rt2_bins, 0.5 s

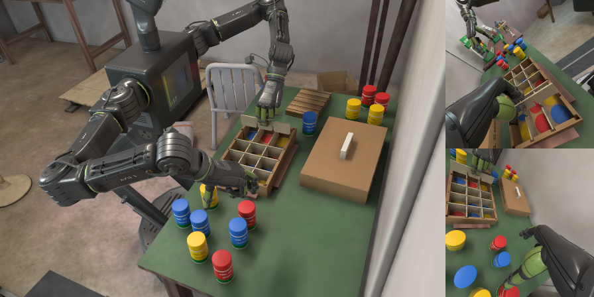R 451 -361 182, 0 0 -100, 65 76 0, 96, tips 15 -12 123, 24 105 124, 6 106 125, -10 40 67, -22 39 60. L 385 41 104, 0 -6 -100, -1 100 -6, 0, tips 15 -41 124, 24 -53 125, 6 -54 125, -10 -43 56, -22 -42 51. Base. Camera 750 -857 821, -39 65 -65, 89 44 -10

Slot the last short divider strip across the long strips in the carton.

0 128 128 128 128 128 128 0 128 128 128 128 128 128 128 128 128 128 128 128 128 128 128 127 130 121 118 129 131 255 128 128 128 128 129 127 128 128 128 128 128 128 128 128 128 128 128 128
